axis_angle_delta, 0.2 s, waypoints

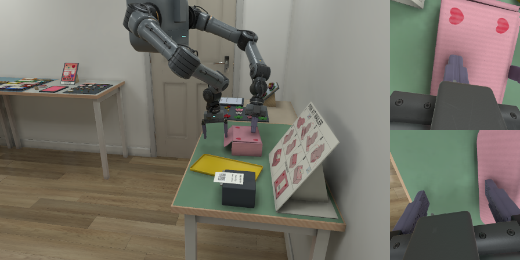R 336 -78 51, 9 4 -100, 93 37 10, 93. L 507 -15 84, 7 -44 -89, -94 -33 9, 0. Base. Camera 846 -1294 605, -42 83 -37, 89 45 -1

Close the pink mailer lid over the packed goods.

right position: -0.6 -0.4 0.7; rotation: 0.48 -0.88 -0.02 0.4; gripper: 9.4
left position: -0.3 0.0 -0.3; rotation: 0.24 0.82 -0.52 0.7
base: 0.0 0.0 0.0
